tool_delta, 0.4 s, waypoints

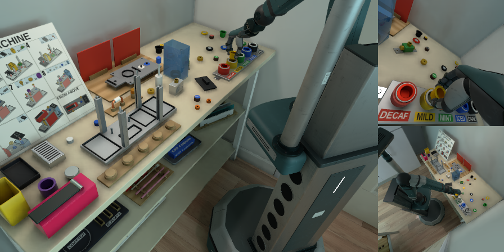R 231 562 1115, 0 100 0, -48 0 88, 23, tips 15 28 124, 24 66 125, 7 67 125. Base. Camera 1471, 4 66 75, 100 -7 0

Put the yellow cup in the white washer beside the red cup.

R499500515500500500486t501509498i499495499m500496499 B500500500
